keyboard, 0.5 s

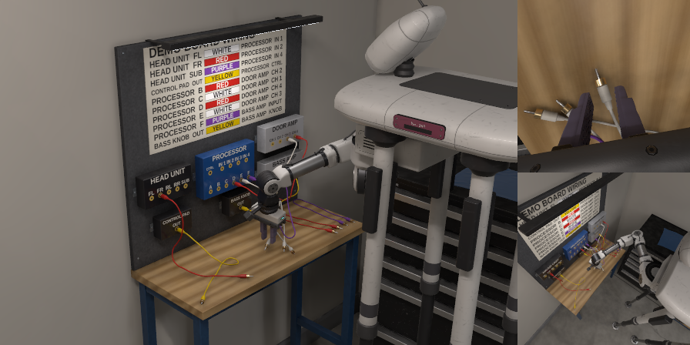R 36 1077 2071, 1 98 19, -80 -10 59, 26. Camera 1117, 0 38 93, 100 0 0

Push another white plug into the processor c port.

> d1 f12 w3
